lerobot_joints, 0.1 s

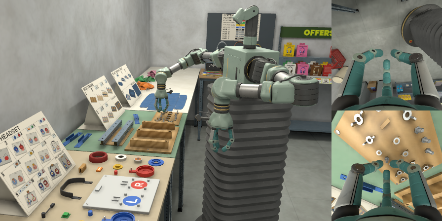R joints 64 83 -91 87 -112 74 73, 355 -588 49, 0 0 -100, 0 100 0, 19, tips 0 -18 146, 15 8 146, -15 8 146. L joints 100 87 -106 130 -125 103 -78, 315 409 188, 0 0 -100, 0 -100 0, 21, tips 0 19 146, 16 -9 147, -16 -9 147. Torso joints 434. Base. Camera 769 1544 702, -20 -94 -29, -98 20 1
{"right_j1.pos": 64.0, "right_j2.pos": 83.3, "right_j3.pos": -91.2, "right_j4.pos": 86.9, "right_j5.pos": -112.2, "right_j6.pos": 74.0, "right_j7.pos": 73.3, "right_grip.pos": 13, "right_thumb_x.pos": 0.0, "right_thumb_y.pos": -17.7, "right_thumb_z.pos": 146.3, "right_index_x.pos": 15.1, "right_index_y.pos": 8.5, "right_index_z.pos": 146.2, "right_middle_x.pos": -15.1, "right_middle_y.pos": 8.5, "right_middle_z.pos": 146.2, "left_j1.pos": 100.2, "left_j2.pos": 86.6, "left_j3.pos": -105.5, "left_j4.pos": 130.3, "left_j5.pos": -125.4, "left_j6.pos": 103.3, "left_j7.pos": -78.5, "left_grip.pos": 15, "left_thumb_x.pos": 0.0, "left_thumb_y.pos": 19.0, "left_thumb_z.pos": 146.5, "left_index_x.pos": 15.9, "left_index_y.pos": -9.1, "left_index_z.pos": 146.5, "left_middle_x.pos": -15.9, "left_middle_y.pos": -9.0, "left_middle_z.pos": 146.6, "t1.pos": 434.1, "forward.pos": 0.0, "left.pos": 0.0, "turn_left.pos": 0.0}

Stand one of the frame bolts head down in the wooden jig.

{"right_j1.pos": 63.5, "right_j2.pos": 83.0, "right_j3.pos": -91.3, "right_j4.pos": 86.6, "right_j5.pos": -112.0, "right_j6.pos": 73.3, "right_j7.pos": 73.6, "right_grip.pos": 14, "right_thumb_x.pos": 0.0, "right_thumb_y.pos": -17.1, "right_thumb_z.pos": 145.9, "right_index_x.pos": 15.4, "right_index_y.pos": 8.7, "right_index_z.pos": 146.3, "right_middle_x.pos": -15.4, "right_middle_y.pos": 8.7, "right_middle_z.pos": 146.3, "left_j1.pos": 100.2, "left_j2.pos": 86.6, "left_j3.pos": -105.5, "left_j4.pos": 130.3, "left_j5.pos": -125.4, "left_j6.pos": 103.3, "left_j7.pos": -78.5, "left_grip.pos": 15, "left_thumb_x.pos": 0.0, "left_thumb_y.pos": 19.4, "left_thumb_z.pos": 147.2, "left_index_x.pos": 16.3, "left_index_y.pos": -9.2, "left_index_z.pos": 146.7, "left_middle_x.pos": -16.3, "left_middle_y.pos": -9.1, "left_middle_z.pos": 146.7, "t1.pos": 434.1, "forward.pos": 0.1, "left.pos": 0.1, "turn_left.pos": 0.0}
